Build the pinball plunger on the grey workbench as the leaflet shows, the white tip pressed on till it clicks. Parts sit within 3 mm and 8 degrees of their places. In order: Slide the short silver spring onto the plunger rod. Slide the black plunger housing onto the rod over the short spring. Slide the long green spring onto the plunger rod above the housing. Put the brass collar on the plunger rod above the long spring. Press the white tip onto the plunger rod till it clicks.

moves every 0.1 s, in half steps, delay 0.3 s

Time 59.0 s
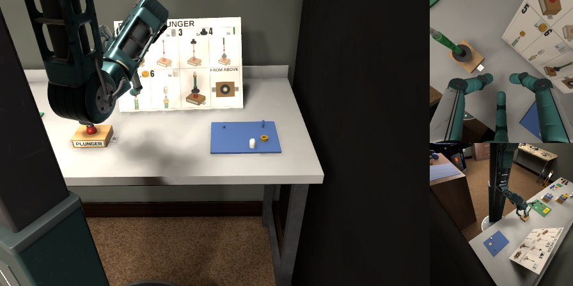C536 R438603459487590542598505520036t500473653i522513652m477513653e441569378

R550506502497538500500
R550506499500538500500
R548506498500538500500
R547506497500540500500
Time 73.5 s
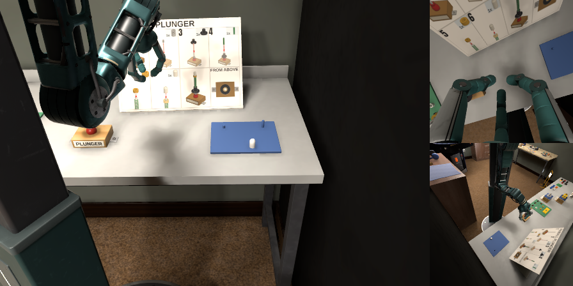C536 R452597464502595532557525422024t500479652i517510653m483510652e439568373

R582522482502538501500
R583522481502538501500
R580522478497538503500
R580522478492538506500
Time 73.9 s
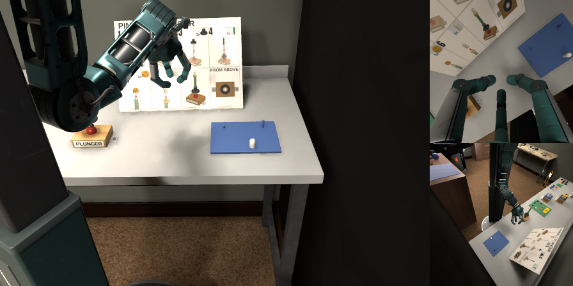C536 R472601461512593534531529409024t500479652i517510653m482510652e434568372

R579526477487536510500
R580530475485534511500
R584534473485532511500
R588540469484532513500
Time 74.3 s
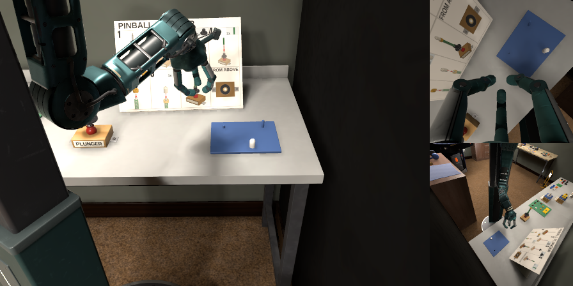C536 R487605457516594529507528404024t500479652i517510653m482510652e435568375

R589548467483530514500
R585556466482526516500
R571560473484518516500
R556562479487512513500
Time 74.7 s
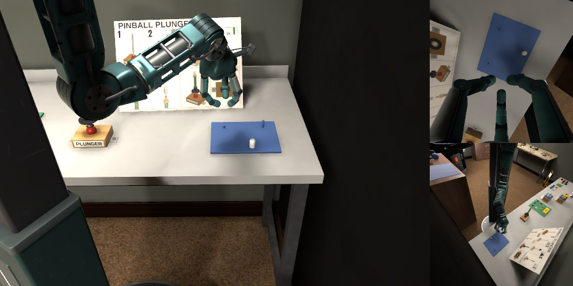C536 R507614450511598513478515404024t500479652i517510653m482510652e446569387

R534556487491506508500
R516544493495502503500
R504524498499502502500
hold
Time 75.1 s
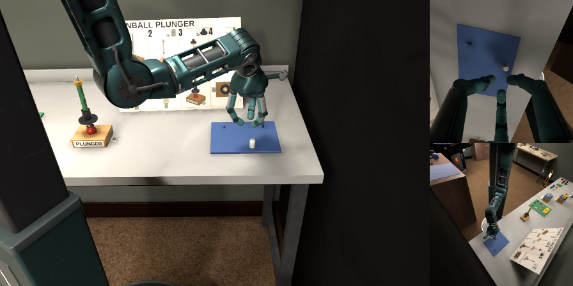C536 R521627444501600501465502406024t500479652i517510653m482510652e458567393

hold
R498500499
R498504499
R500520500
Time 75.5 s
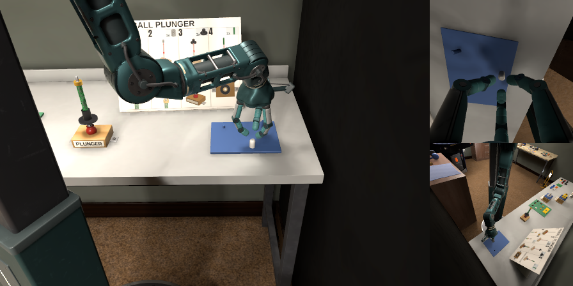C536 R522632444500600500464500407024t500479652i517510653m482510652e459567394

R498536499
R500540500
R500534500
R500520500
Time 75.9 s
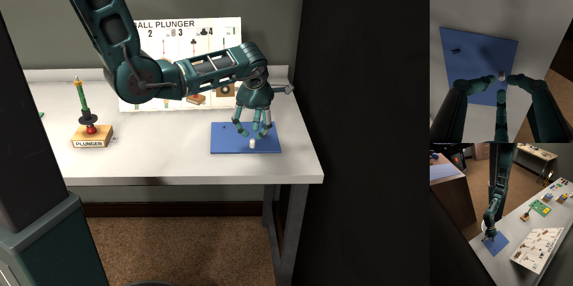C536 R522633444500600500464500407024t500479652i517510653m482510652e459567394

hold
hold
hold
Rt500505500i496497500m504498500
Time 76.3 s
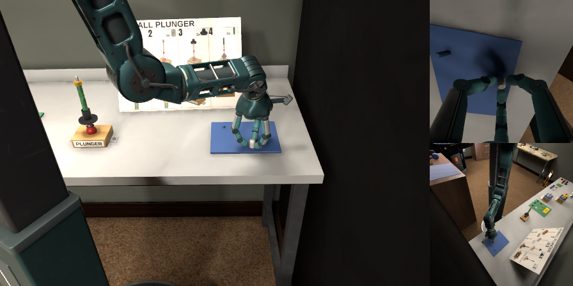C536 R522641444500600500464500407024t500479652i517510653m482510652e461566394

hold
Ri495497500m504497500
Rt500505500i495497500m504497500
Ri495497500m504497500
Rt500499500i499500499m502499500
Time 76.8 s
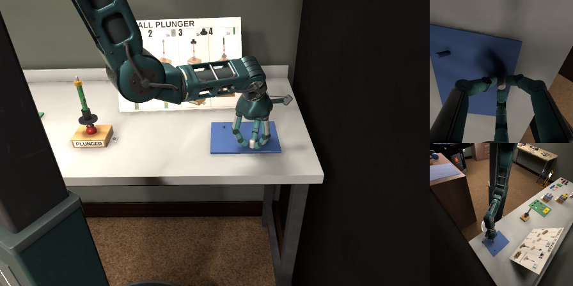C536 R522640444500600500464500407017t500483652i514508653m485509653e460566394

Rt500503498i494496496m505497497
Rt500508496i489494493m510494494
Rt500512494i485491491m514492491
Rt500508496i490494495m509495495
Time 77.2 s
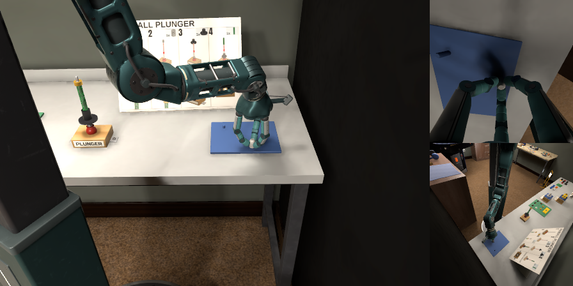C536 R522640444500600500464500407013t500485653i512507654m487507653e460566394

hold
Rt500507497
hold
hold
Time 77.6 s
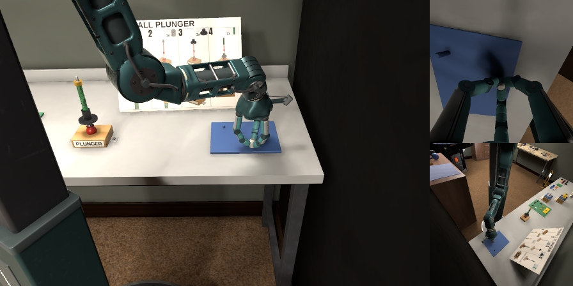C536 R522640444500600500464500407011t500485652i511507652m488507652e460566394

R499478502
R495454503501498498500
R481434508506494492500
R460426514511492486500
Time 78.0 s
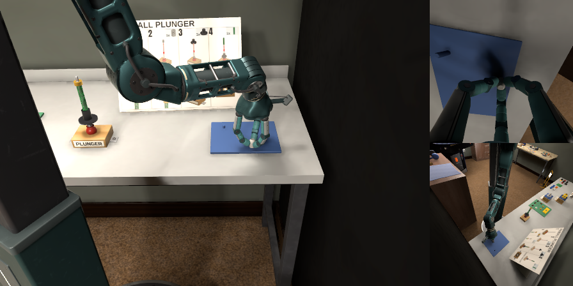C536 R522640443500600500464500407011t500485652i511507652m488507652e460566394

R440424523514486483500t500509495i489493493m510494494
R425426529515480481500t500510495i487492492m511493493
R418436531516474484500t500511495i487491492m512492493
R415446531516470484500
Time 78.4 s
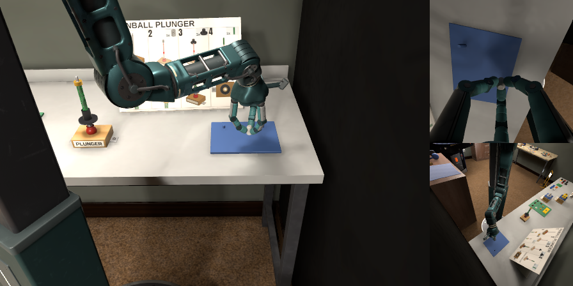C536 R517626446507600506469508405011t500485652i511507652m488507652e450568389

R416456529514466486500i487492493
R417462528515466489500i487492493
R422466526513466490500
R423468525512466492500
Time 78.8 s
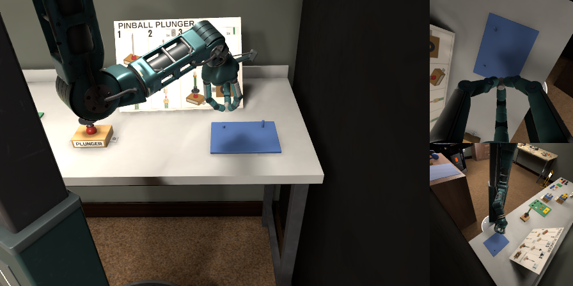C536 R499613453517597519490521403010t500486652i511506652m488507652e438568379

R421470523507464495500
R420474522500462497500
R418474521498462499500i487491492m512492493
R419476519498462499500i487491492m512492493
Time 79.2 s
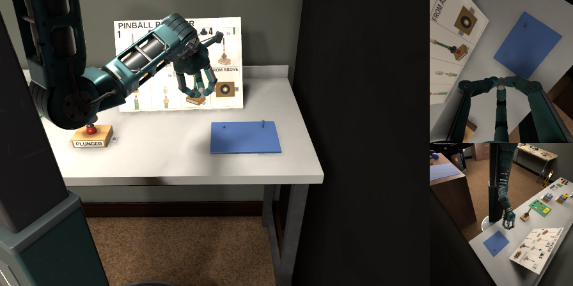C536 R483605458518593532516529406011t500486652i511506652m488507652e434567372

R416476517498462499500i487491492m512492493
R416478514498462499500i487491492m512492493
R416478511493462499500i488491492m512492493
R417478509486464501500i488491492m512492493
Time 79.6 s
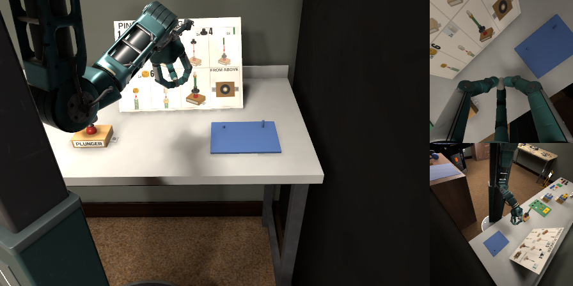C536 R465600462511593535542528413011t500486652i511506652m488507652e436567371

R417478507483466502500i488491492m512492493
R414480504480468502500i488491493m512492493
R406480501480468502500i488491493m512492493
R400478498479468501500i488491493m512492493
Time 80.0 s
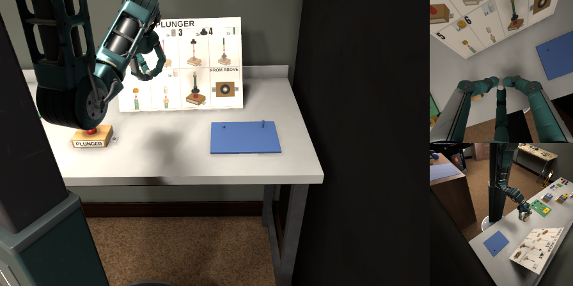C536 R447595464502595530564522426010t500486652i511506652m488507652e441568376

R395478492477472499500i488491492m512492493
R396478487478478498500i488491492m512492493
R405484484480484496500i488491492m511492493
R420488484483490496500i488491493m511492493
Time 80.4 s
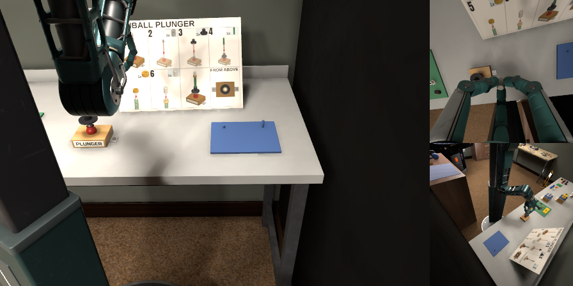C536 R426591463498599516580511441011t500486652i511506652m488507652e443569388

R439496486488494498500t500509495i490492494m509493494
R459504490494498501500t500507496i492493495m507494495
R479504493i492493495m507494496
Ri492493495m507494496
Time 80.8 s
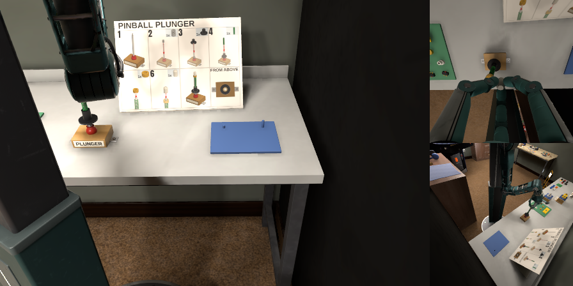C536 R408588460500600502586501448011t500486652i511506652m488507652e438567398

Ri492493495m507494496
Ri492493495m508494496
R500502500t500510495i489491493m511492493
R502504501t500518490i479486485m521486486
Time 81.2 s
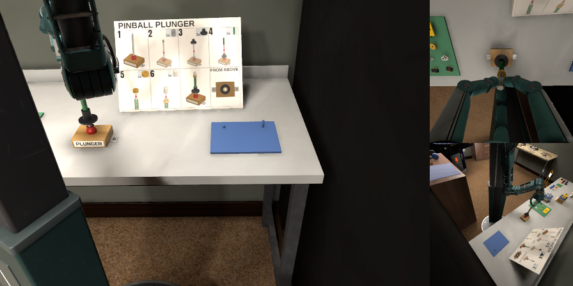C536 R404588458500600500586500449011t500485652i511506652m488507652e438567398

R503504500t500526484i470481475m530481476
R503504500i470480475m529481476
R502504501i470481475m529482476
R502506501i470481475m529482476
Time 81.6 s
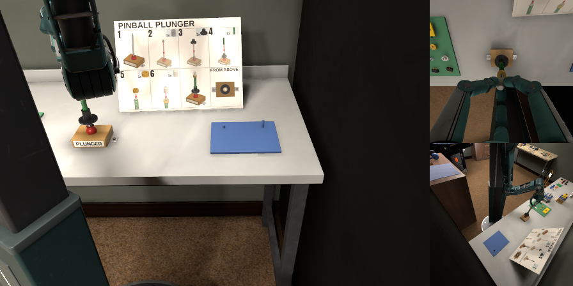C536 R404589459500600500586500449010t500486651i511506652m489506651e438568397

R500508500i470481475m529482476
R500508500i470481475m529482476
R500508500i471481475m529482476
R500510500i471481475m529482476
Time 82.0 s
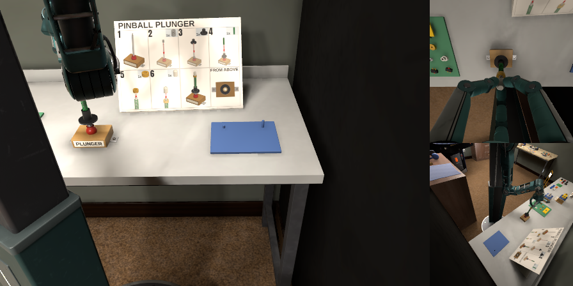C536 R404590459500600500586500449009t500486651i510506652m489506651e438568397

R500514500i471481475m529481477
R500516500t500529481i467479470m532480472
R502520501t500532478i464477465m535478467
R502520501t500534474i461476459m538476461
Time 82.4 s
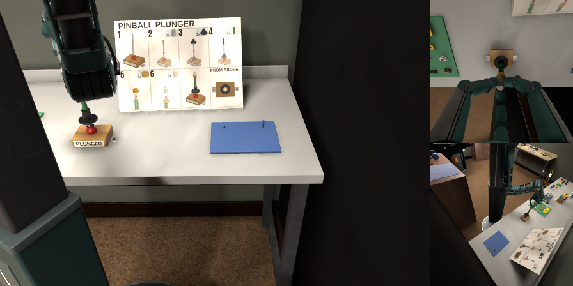C536 R404592459500600500586501449009t500486651i510506652m489506651e438568396

R500522500i462476460m538476462
R500524500t500534475i462476460m538476462
R502524501t500533476m539477461
R502522501
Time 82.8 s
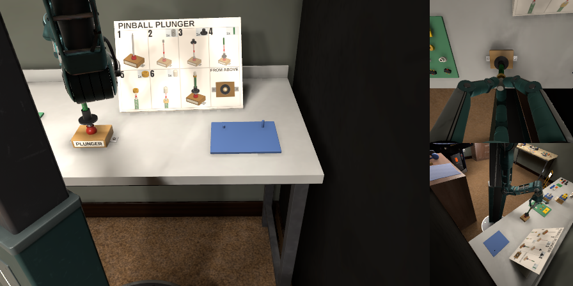C536 R404593459499600501586501449008t500487651i510506651m489506651e439568395

hold
hold
R500508500t500529481i465480468m535480469
R500500500t500524486i470483476m530483477
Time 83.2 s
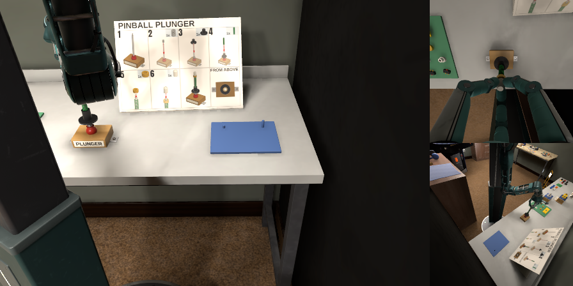C536 R404594459499600501586501449008t500487651i510506651m489506651e439568394

R502498501t500519490i476486483m523487484
R500496500t500513494i483490489m516490490
R500496500t500508497i489494494m511494494
Rt500505498i493496496m507496497
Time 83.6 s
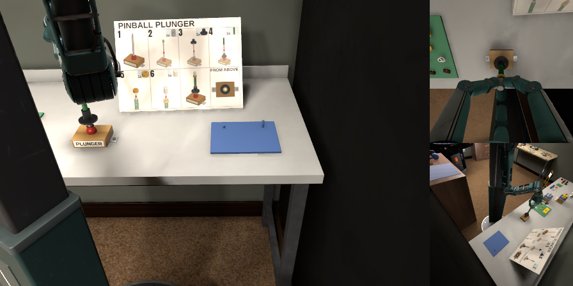C536 R404594459500600500586501449009t500486651i510506651m489506651e439568395

Ri493496496m506496497
Rt500504498i495497497m504497497
Rt500502499i497498499m503498499
Rt500501500i499499500m501499500
Rt500499500i500500499m501500500
Rt500499500i501500500m499500500
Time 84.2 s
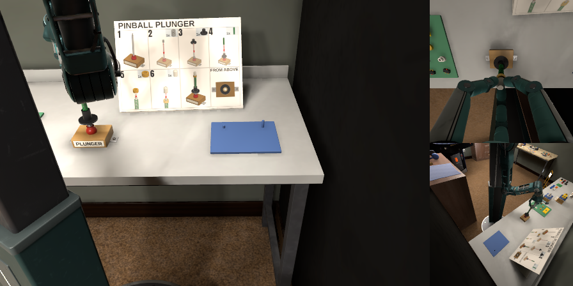C536 R404593459500600500586500449013t500484652i512507653m487507653e439568395

Rt500498499i501501499m499501499
Rt500498500i502501500m498501500
Rt500495500i506503500m495503500
Rt500496500
hold
Rt500499500
hold
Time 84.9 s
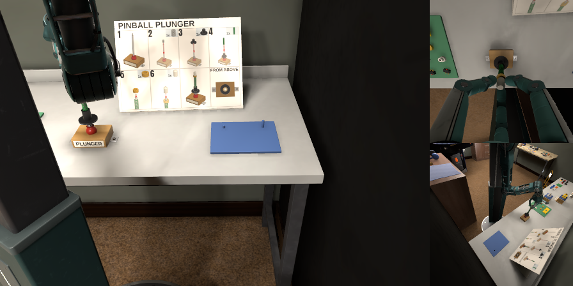C536 R404593459500600500586500449023t500479652i517510652m483510653e439568395

hold
R500478500t500495500i505503500m495503500
R500454500t500491500i508505500m492505500
R500440500509500505500
R501442498518500510500
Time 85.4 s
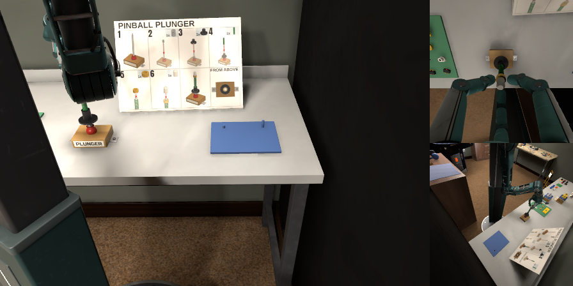C536 R404592458500600500586500449028t500477652i519511653m481511653e438568396

R502448494525500513500
R502454494530500514500
R501458496522500511500
R498462499512500507500
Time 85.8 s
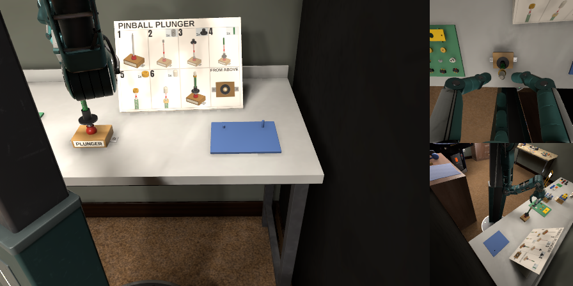C536 R404580459494599512585512449044t500469652i526515653m474515653e439568396

R499478502
hold
R499500502
hold
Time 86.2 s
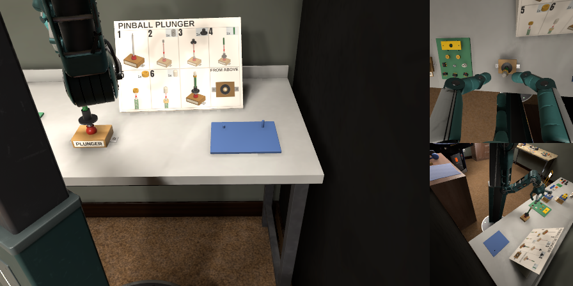C536 R404572458488596523584522451045t500469652i527515653m473515653e440568393

hold
hold
hold
hold
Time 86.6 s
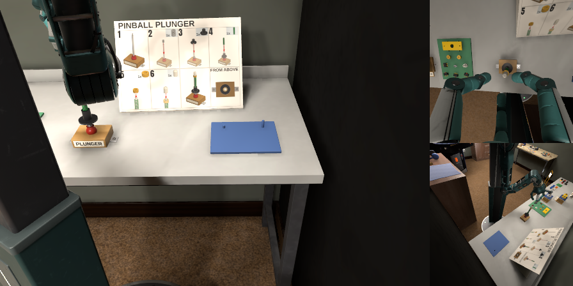C536 R404572458488597523584522451045t500469652i527515653m473515653e440568393

hold
hold
hold
hold
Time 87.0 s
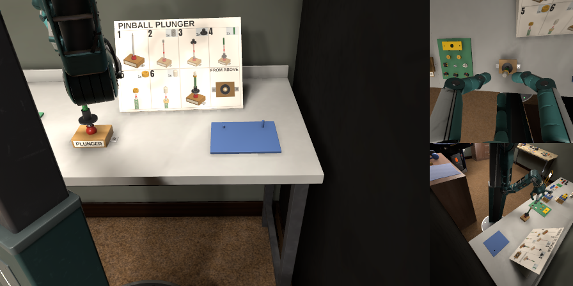C536 R404572458488597523584522451045t500469652i527515653m473515653e440568393

hold
hold
hold
hold
hold
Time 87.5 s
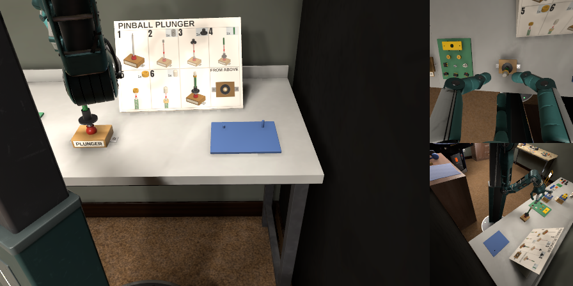C536 R404572458488597523584522451045t500469652i527515653m473515653e440568393

hold
hold
hold
